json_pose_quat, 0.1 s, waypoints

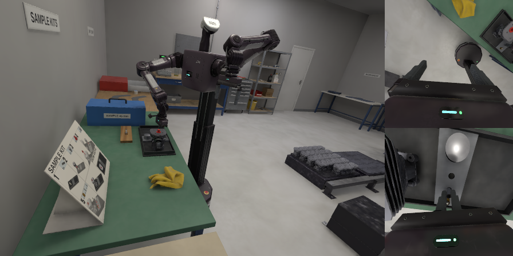R 354 -50 59, 0 0 -100, -27 -96 0, 11. L 333 421 445, 0 0 -100, 0 -100 0, 110. Base. Camera 1197 913 661, -72 -58 -38, -66 74 14
{"right": {"position": [0.354, -0.050, 0.059], "rotation": [0.001, 0.991, -0.135, -0.001], "gripper": 0.011}, "left": {"position": [0.333, 0.421, 0.445], "rotation": [0.001, 1.000, 0.000, -0.001], "gripper": 0.110}, "base": [0.000, 0.000, 0.000]}

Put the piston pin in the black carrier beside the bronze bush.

{"right": {"position": [0.354, -0.050, 0.050], "rotation": [0.001, 0.991, -0.135, 0.000], "gripper": 0.000}, "left": {"position": [0.333, 0.420, 0.445]}}
